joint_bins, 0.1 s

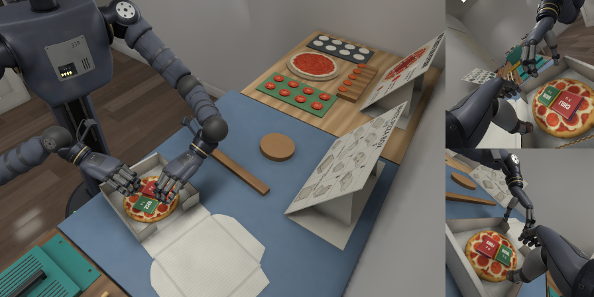R joints 21 35 -37 130 17 -65 31, 491 -86 95, 34 17 -93, 83 40 38, 73, tips 15 3 124, 21 91 125, 4 91 126, -13 91 122, -27 92 108. L joints 52 15 -39 68 89 -74 -60, 595 -4 96, 1 -36 -93, -3 93 -36, 73, tips 15 -3 125, 21 -91 126, 4 -91 125, -13 -91 122, -28 -93 108. Torso joints 719. Base. Camera 1062 -278 821, -48 50 -72, 70 71 3

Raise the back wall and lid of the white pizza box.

131 127 132 122 135 127 131 191 128 128 128 128 128 128 128 128 128 128 128 128 128 128 128 123 133 131 136 124 136 147 191 128 128 128 128 128 128 128 128 128 128 128 128 128 128 128 128 128 128 128
